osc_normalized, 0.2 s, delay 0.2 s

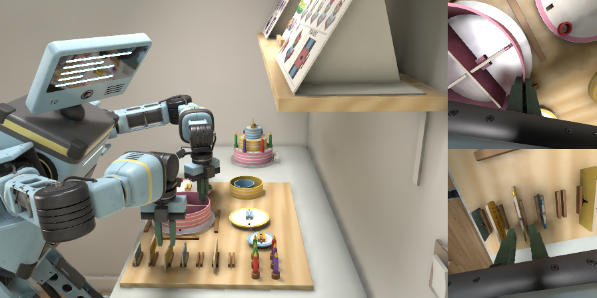R 415 -212 86, 0 0 -100, 100 0 0, 22. L 483 81 77, 0 0 -100, 71 71 0, 3. Base. Camera 628 -1207 676, -5 95 -32, 100 5 -2

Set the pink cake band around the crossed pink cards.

[0.000, 0.000, 0.000, 0.000, 0.000, 0.000, 0.60, 0.000, 0.000, -0.032, 0.000, 0.000, 0.000, 0.92, 0.000, 0.000, 0.000]
